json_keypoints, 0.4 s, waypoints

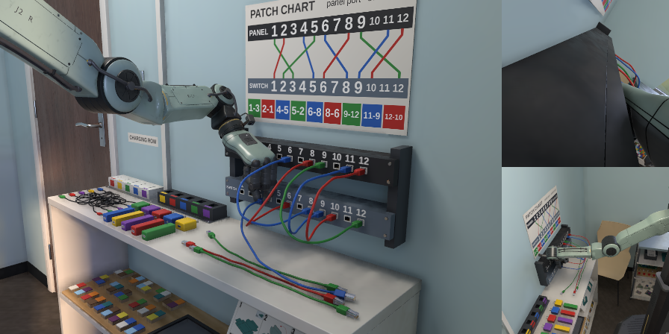R 259 662 129, 6 5 -100, 92 -38 4, 2, tips 19 41 149, 22 71 151, 8 54 78, -14 50 69. Base. Camera 698 -254 411, -45 87 -20, 89 45 0
{"arm": {"points": [251.4, 656.2, 248.3, 248.6, 665.7, 128.2, 268.6, 657.5, 129.1], "thumb": [19.4, 41.4, 148.7], "index": [21.7, 70.6, 150.5], "middle": [8.3, 53.7, 78.5], "ring": [-13.6, 50.5, 69.4]}, "base": [0.0, 0.0, 0.000]}

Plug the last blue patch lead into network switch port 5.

{"arm": {"points": [251.1, 657.1, 248.8, 249.2, 666.9, 128.8, 268.0, 659.4, 129.6], "thumb": [22.4, 49.4, 146.7], "index": [22.7, 62.6, 147.5], "middle": [8.3, 53.7, 77.5], "ring": [-13.6, 51.5, 68.4]}, "base": [0.1, 0.0, 0.001]}
